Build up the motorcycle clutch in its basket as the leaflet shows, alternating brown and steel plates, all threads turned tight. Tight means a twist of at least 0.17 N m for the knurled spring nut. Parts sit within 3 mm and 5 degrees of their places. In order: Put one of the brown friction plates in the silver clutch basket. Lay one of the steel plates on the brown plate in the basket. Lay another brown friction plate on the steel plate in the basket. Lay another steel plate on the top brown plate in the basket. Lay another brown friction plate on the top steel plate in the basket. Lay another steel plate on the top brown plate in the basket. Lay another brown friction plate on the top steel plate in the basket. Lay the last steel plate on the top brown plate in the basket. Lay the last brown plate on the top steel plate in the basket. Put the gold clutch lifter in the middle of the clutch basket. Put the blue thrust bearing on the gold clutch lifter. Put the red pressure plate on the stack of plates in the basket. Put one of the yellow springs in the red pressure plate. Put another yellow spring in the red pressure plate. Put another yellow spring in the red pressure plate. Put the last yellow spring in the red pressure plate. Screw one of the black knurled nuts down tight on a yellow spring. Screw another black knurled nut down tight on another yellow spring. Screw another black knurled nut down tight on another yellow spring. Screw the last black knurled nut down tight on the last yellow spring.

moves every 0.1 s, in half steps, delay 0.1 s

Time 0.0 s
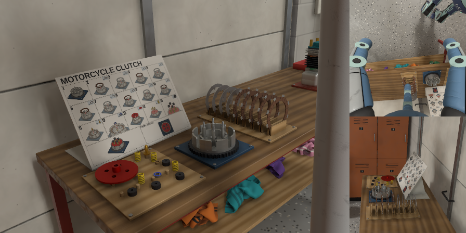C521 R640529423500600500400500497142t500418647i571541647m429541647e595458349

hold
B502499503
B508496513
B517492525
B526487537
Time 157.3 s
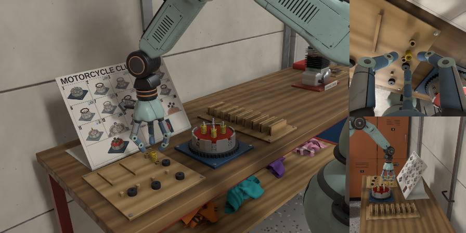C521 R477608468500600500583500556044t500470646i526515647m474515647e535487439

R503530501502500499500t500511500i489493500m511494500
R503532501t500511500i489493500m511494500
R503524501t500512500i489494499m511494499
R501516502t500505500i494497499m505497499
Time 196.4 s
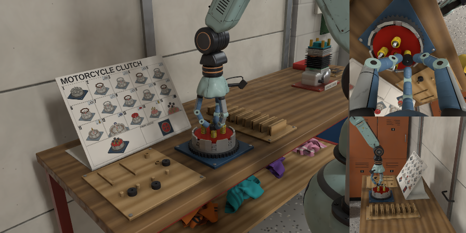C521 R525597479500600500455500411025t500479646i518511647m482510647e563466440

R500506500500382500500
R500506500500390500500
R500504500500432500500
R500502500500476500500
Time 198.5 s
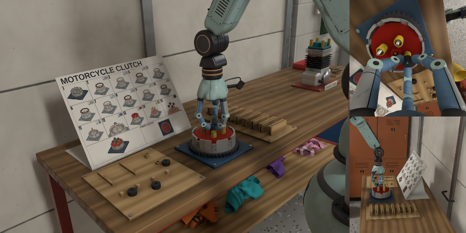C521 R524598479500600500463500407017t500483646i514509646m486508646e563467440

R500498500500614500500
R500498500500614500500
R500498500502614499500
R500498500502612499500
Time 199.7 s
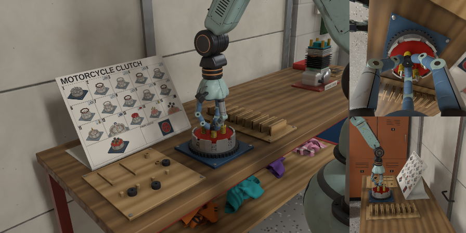C521 R525598479500600500449500586017t500483646i515507646m486510646e562467441

R499498498500558500500t500520489i474488483m520481484
R500500500500478500500i473489483
Ri472490483
hold
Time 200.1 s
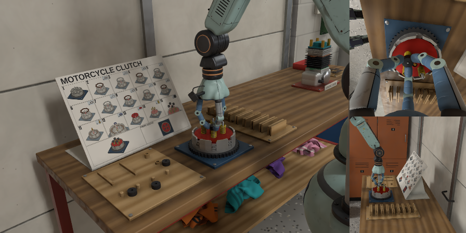C521 R525598479500600500467500594017t500483646i515507646m487509646e563467441

hold
hold
R499500498500510500500
R499500498500520500500m519481484
R500500500500524500500
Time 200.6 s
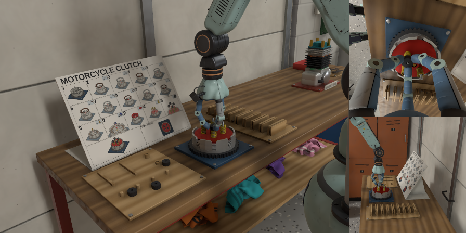C521 R525598479500600500466501594017t500483646i515508646m486509646e562467441

R500500500500524500500
R500500500500524500500i473490483m519480484
R498498501500522500500m520486486
R498498501500518500500
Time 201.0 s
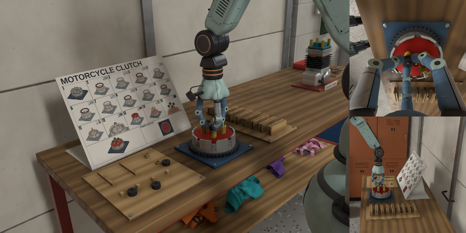C521 R525598479500600499485501599016t500484646i516506646m485505645e563467441

R498500501502512499500
R498500501502510499500
R498498501500508500500i471491483m520487487
R498500501500508500500
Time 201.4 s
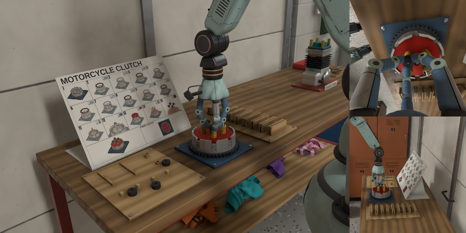C521 R525598479501600500495500600016t500484646i516506646m486505645e562467441

R498500501500510500500
R500500500500498500500
hold
Ri471492483m520488487
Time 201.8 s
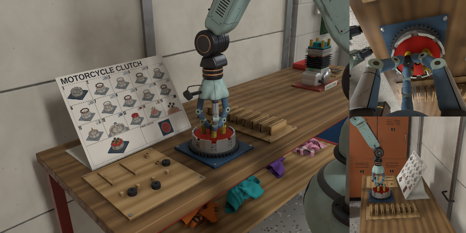C521 R525598479500600500497500600016t500484646i516507647m486505645e563467440

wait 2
Rt500512494i482493491m513492493
R498498501t500502499i496499499m502498499
Rt500498500i501501500m498500500
Rt500496500i503502500m497501500
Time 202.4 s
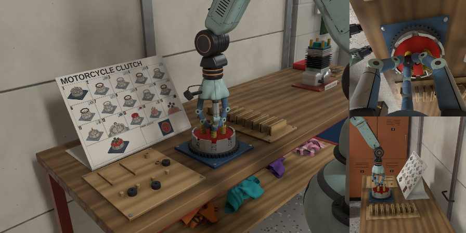C521 R525598478501600500496500600017t500484646i517507647m485506646e563467440

Rt500492500i506505500m493504500
R500500500t500483500i513509499m486510500
Rt500487500i510508499m488509500
Ri506505500m493506501
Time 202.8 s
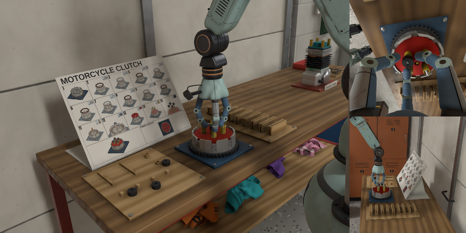C521 R525598479501600500496500600040t500471646i525513647m476512646e563467440

Rt500499500
Rm499502501
hold
R500496500
R500484500500498500500
R497464499501496502500m499502500
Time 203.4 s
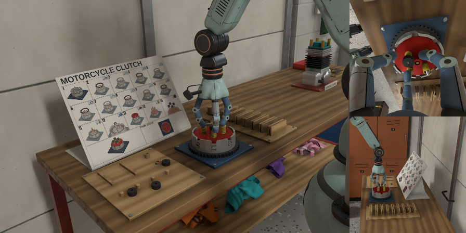C521 R525598478501600500496500600049t500467646i529516647m472516647e563466440

R481456491501480502500m500501500
R448472476500450500500m500500499
R420494465500424500500m500499500
R404508459500410500500
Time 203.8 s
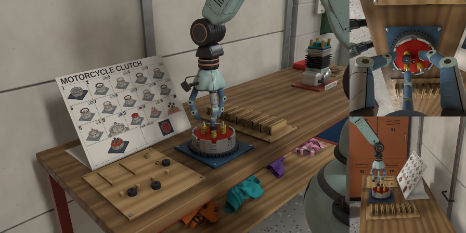C521 R519590476500600500477500597050t500467646i529516647m471517647e564464436

R404518459500410500500
R412532462500418500500
R425548467498432501500
R443562474498452501500
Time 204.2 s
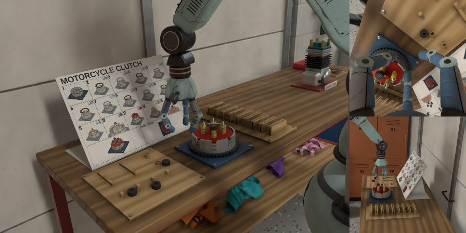C521 R499594467500600501422500563050t500467646i529516647m471516647e552470435

R457564481498466501500
R470556485501476502500
R480540489501484502500
R491520495
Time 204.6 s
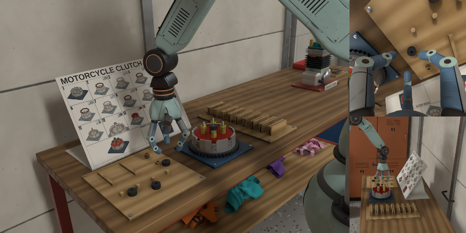C521 R489606463501600500408501539050t500467646i529516647m471516647e541479437

hold
hold
R498516501t500502501i496498500m503498500
R496530502t500511501i489494500m511494500
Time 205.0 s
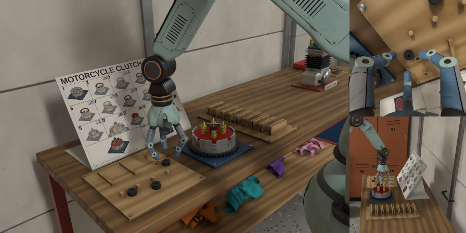C521 R488610462500600500406500534050t500467646i529516647m471516647e539481437

R498534501500498500500t500511500i489494500
R498528501t500513500i488494500m511494500
R500518500t500505499i497498499m503498499
R500506500t500505498i494496497m506497497
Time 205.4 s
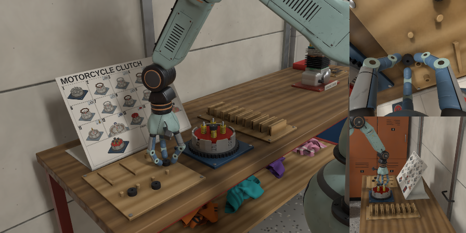C521 R487616462500600500406500534030t500477647i520511647m480511647e536485439

Rt500509496i489493494m511494495
Rt500510496i487493494m512493494
Rm511494495
Rm511494495
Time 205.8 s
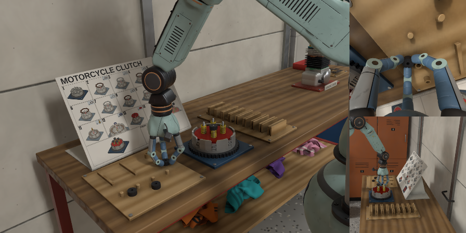C521 R487618462500600500406500534018t500483646i515508646m485509645e535486439

hold
hold
R502472499t500509496i488493494m512493494
R505440502500494500500
